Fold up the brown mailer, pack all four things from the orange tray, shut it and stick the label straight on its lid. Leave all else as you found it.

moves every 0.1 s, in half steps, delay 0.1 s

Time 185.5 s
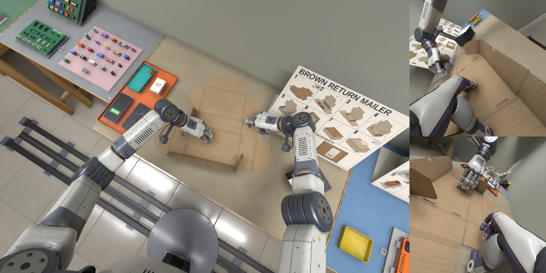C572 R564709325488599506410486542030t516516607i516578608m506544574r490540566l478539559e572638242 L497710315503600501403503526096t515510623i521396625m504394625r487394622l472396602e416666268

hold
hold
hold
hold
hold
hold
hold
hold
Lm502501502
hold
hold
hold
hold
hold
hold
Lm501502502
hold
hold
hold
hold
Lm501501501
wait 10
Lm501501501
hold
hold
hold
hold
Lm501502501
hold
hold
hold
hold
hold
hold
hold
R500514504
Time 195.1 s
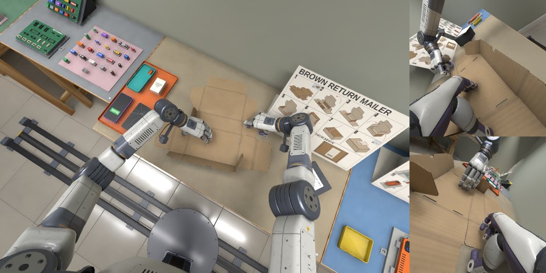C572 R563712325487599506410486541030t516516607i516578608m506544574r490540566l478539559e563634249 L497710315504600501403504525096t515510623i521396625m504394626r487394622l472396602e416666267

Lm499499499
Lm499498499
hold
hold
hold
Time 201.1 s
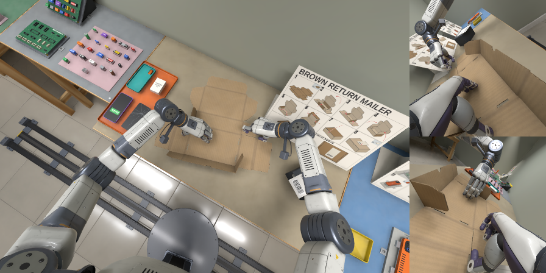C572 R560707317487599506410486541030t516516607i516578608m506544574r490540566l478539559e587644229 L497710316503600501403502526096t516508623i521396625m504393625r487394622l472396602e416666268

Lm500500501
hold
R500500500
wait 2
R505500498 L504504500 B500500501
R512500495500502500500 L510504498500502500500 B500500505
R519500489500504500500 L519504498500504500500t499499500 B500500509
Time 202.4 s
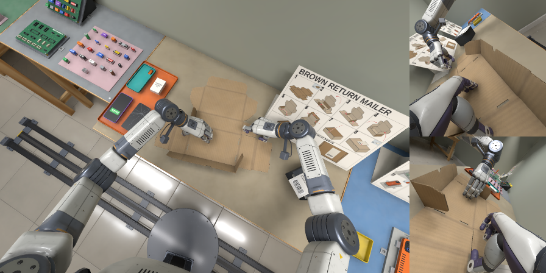C572 R560706317488599506410486542030t516516607i516578608m506544574r490540566l478539559e590644228 L498710315503600501403503525096t515509623i521396625m504394625r487394622l472396602e418666266

R531500482500506500500 L531502495500508500500 B500500517
R525500486 L526502497500506500500 B500500514
R517502488500504500500 L516502499m500500501 B500500509
L507502499t501500500
R503500499 Lm499501501
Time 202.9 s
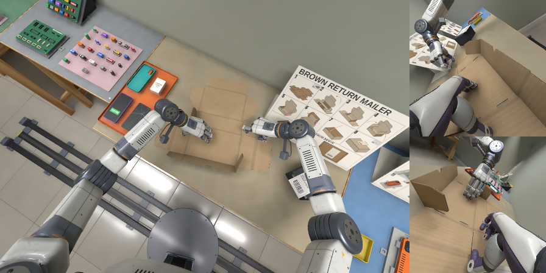C572 R560706317488599506410486541030t516516607i516578608m506544574r490540566l478539559e592644228 L497710316502600501403502525096t515508623i521396625m505393625r487394622l472396602e419665265

L500504500500502500500t500502500
Lt500504500
hold
hold
Lt500501500
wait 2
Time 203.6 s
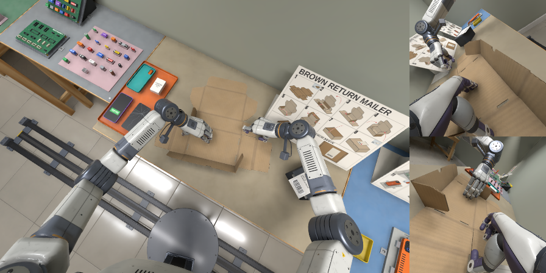C572 R560706317488599506410486541030t516516607i516578608m506544574r490540566l478539559e592644228 L498710315503600501403503526096t515512623i521396625m504394626r487394622l472396602e419665265

L500500500500500500500
hold
Lt500500499m500499499
Lt500499499
Lt500499500
Lt500500501
Lt500501501
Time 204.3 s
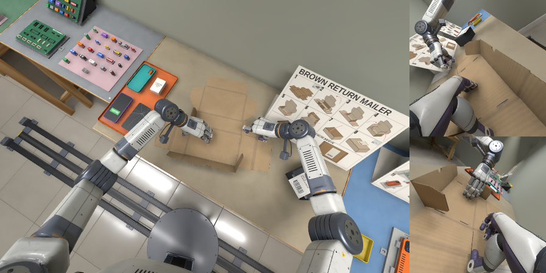C572 R560706317488599506410486541030t516516607i516578608m506544574r490540566l478539559e592644228 L498710315503600501403503526096t515511622i521396625m504393625r487394622l472396602e419665265

hold
hold
R514518529 L500506500499498502500
R524534554500502500500 L500510500
R512540544 L500512500499498502500
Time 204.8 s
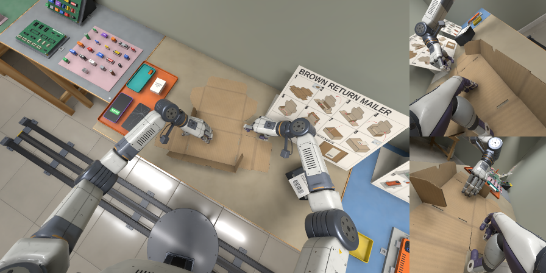C572 R562708320487599506410486542030t516516607i516578608m506544574r490540566l478539559e590645231 L498710315503600501403502525096t515512623i521396625m504393625r487394622l472396602e419665265

R497540519 L498516499498498504500m500500501
R493526505 L497518496500496504500
R492510503 L497522496499496506500m499501502
R489508504
R488508505 Lt502500500m499501502
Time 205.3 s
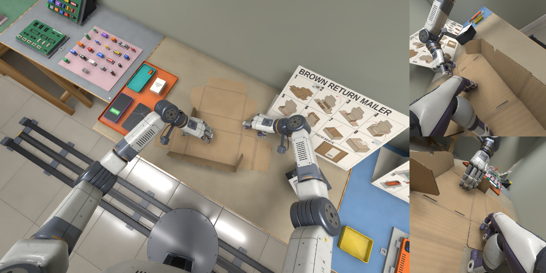C572 R561714324488599506410486542031t515515607i516578608m506544574r490540566l478539559e581645239 L498710315503600501403502523096t514512623i521396625m505393624r487394622l472396602e419665265

hold
Lt503500500
Lm498501502
Rt501501500
Lt503499501m498501502
hold
Lt503499500
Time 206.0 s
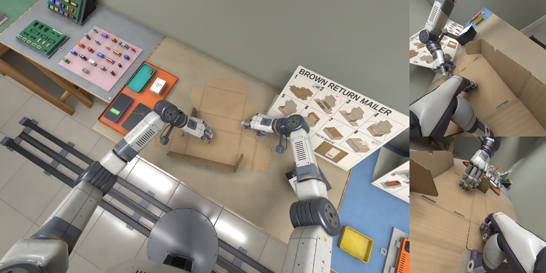C572 R561714325488599506410487542031t516515607i516578608m506544574r490540566l478539559e581645239 L498710315503600501403503523096t514513623i521396625m504393625r487394622l472396602e419665264

R496504503 Lt503499500
R495496502
R494486504
R491476505 L498524499t502500500
R488470505t501501499 Lt502501500
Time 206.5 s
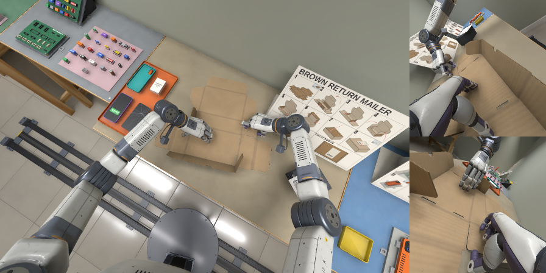C572 R561713325488599506410487542031t515515608i516578608m506544574r490540566l478539559e582645238 L498710315504600500403503523096t516512623i521396625m505394625r487394622l472396602e419665264

R481468506496500496500
R476466508492500489500t501502499 Lm497501501
R466468510492500485500t502502499 Lt502499500
R458472513493500483500e503474517
R451478514491500482500 Lt502499501
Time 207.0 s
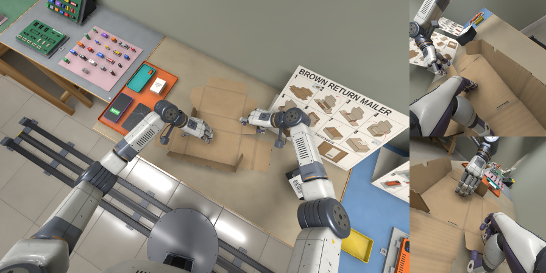C572 R557704325495600503410495543031t515515607i516578608m506544574r490540566l478539559e585641238 L498710315504600500403504523096t516513622i521396625m504394625r487394622l472396602e419665264

R448488515491500482500t501502499 Lt501501500
R444498515489500481500t501502499 Lt502499500m498500501
R444510515490500484500 Lt501498500
R445518513 Lt502499500m499500502
R450516515 Lt502500500
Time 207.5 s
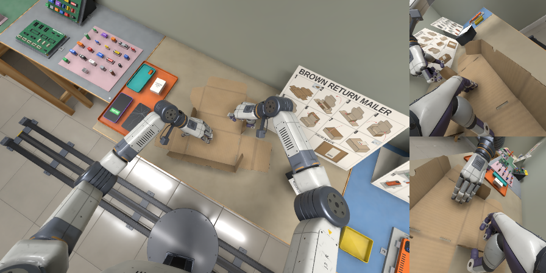C572 R545699328512599495410513542029t517517606i516578608m506544574r490540566l478539559e580636246 L498710315504600500403503523096t516513622i521396625m504394625r487394622l472396602e419665264

R455520514500500500500 Lt499501499
R459528511t499499500 Lt501502499
R465538512502500505500 Lt499501500
R472542511505500512500
R485542508507500517500t500499500 Lt502500500
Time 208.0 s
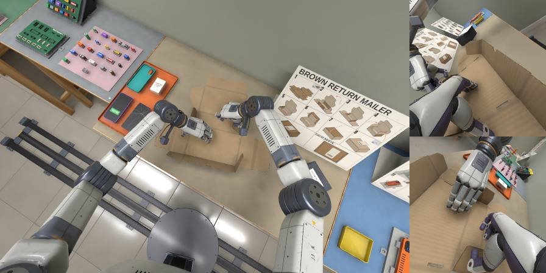C572 R533705331512599495410513542029t516517607i516578608m506544574r490540566l478539559e571639250 L498710315504600500403504523096t516514622i521396625m504393625r487394622l472396602e419665264

R499528502509498518500
R525488495505490512500t500499500
R548448488502482505500t500499500e543476490
R557428488501478503500e548462493 Lt502499500m497501501
R560434483499480502500
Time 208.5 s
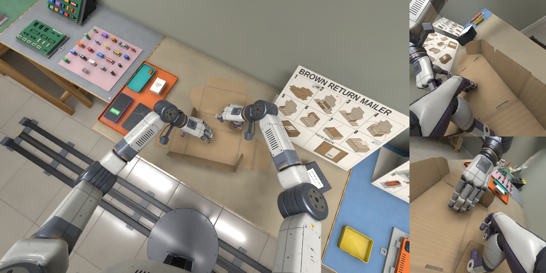C572 R535705330501600500407501536030t516516607i516578608m506544574r490540566l478539559e574641247 L498710315504600500403504523096t517514622i521396625m504393625r487394622l472396602e419665264

R564444474498482504500 Lt501498501
R571458464499486506500 Lt500498501
R578476451500492509500 Lt498498501
R578494442501498512500 Lt499498501
R580502437501500512500 Lt501498501m498501502
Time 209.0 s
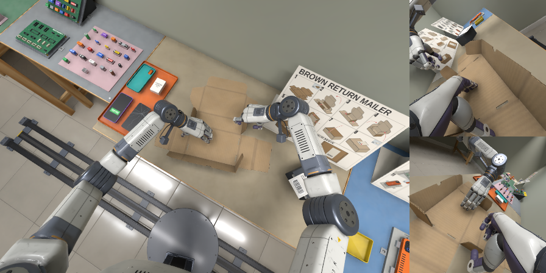C572 R552691321497600501403496523030t516516607i516578608m506544574r490540566l478539559e588636239 L498710315504600500403504523096t517514622i521396625m504393625r487394622l472396602e419665264

R578506436501500512500e558502428 Lt501497501
R572516435501500512500e550502431
R563530435500500509500e540506433 Lt501497501
R554548435500500504500
R538562445 Lt503497501
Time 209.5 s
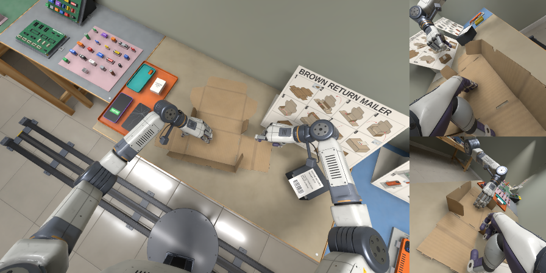C572 R571694303487599503403487522030t516516607i516578608m506544574r490540566l478539559e602638220 L498710315504600500403504523096t518513622i521396625m504393625r487394622l472396602e419665264

R522576464
R508572484
R501544498 Lt501496501
R501516503 Lm498502501
hold
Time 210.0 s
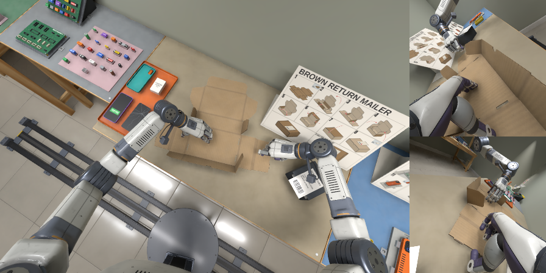C572 R575709294486599504404486522030t516516607i516578608m506544574r490540566l478539559e603643213 L498710315504600500403504523096t519513622i521396625m504393625r487394622l472396602e419665264

Lt501496501
Lt501495502
hold
R504504506 Lt500495501m498503502
R504506506 Lt499494500
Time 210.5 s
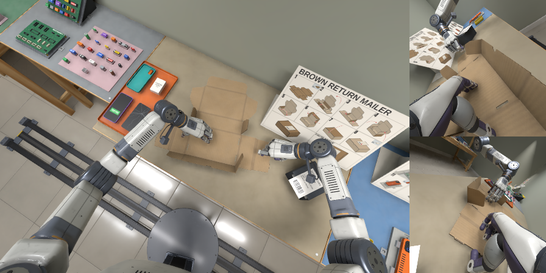C572 R576709294487599503404486522030t516516607i516578608m506544574r490540566l478539559e603643213 L498710315503600500403503523096t519512623i521396625m504393625r487394622l472396602e419665265

Lt499495500
Lt501494501
Lt502494502m498503502
hold
Lt500495501
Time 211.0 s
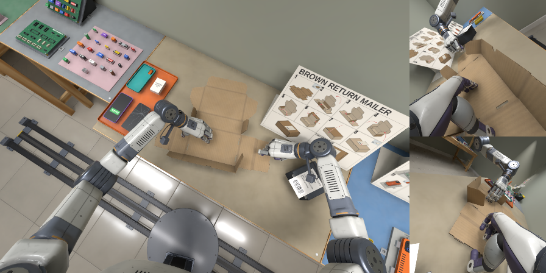C572 R576709294487599503404486522030t516516607i516578608m506544574r490540566l478539559e602643214 L498710315503600501403503523096t519510623i521396625m504393625r487394622l472396602e419665265

Lm498503502
Lt499496500
Lt499497500
Lm498504502
Lt499498500
hold
Lt498498501
hold
Lt498497501
hold
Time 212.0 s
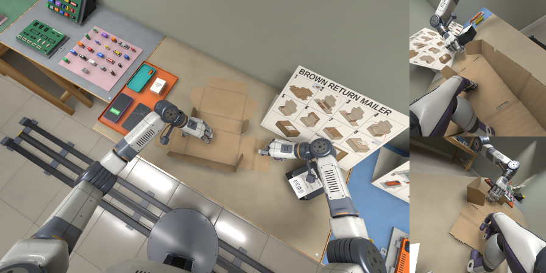C572 R576709294487599503404486522030t516516607i516578608m506544574r490540566l478539559e602643214 L498710315503600500403503523096t518510623i521396625m504394626r487394622l472396602e419665265

Lt497497500
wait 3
Lt497497500
hold
Lt496497500
Lt496498501m499503501
hold
hold
Lt497497500
hold
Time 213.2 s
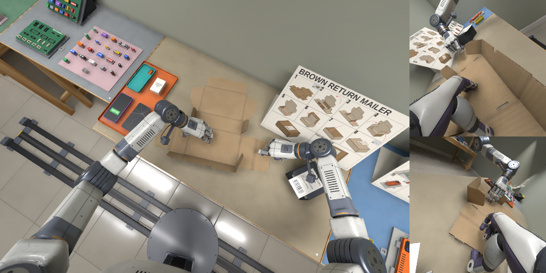C572 R576709294487599504404486522030t516516607i516578608m506544574r490540566l478539559e602643214 L498710315503600500403503523096t516509623i521396625m504394625r487394622l472396602e419665265

hold
Lt497497500
Lm499502502
Lt496498501
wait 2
Lt496498500
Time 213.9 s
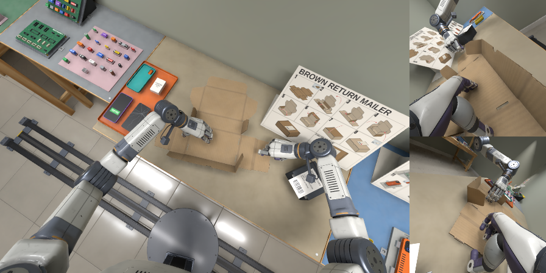C572 R576709294487599504404486522030t516516607i516578608m506544574r490540566l478539559e602643214 L498710315503600500403503523096t516509623i521396625m504394625r487394622l472396602e419665265

hold
hold
hold
hold
Lt497498500
Lm499501501
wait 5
Lt498498501
hold
hold
Lt498498500m499501502
hold
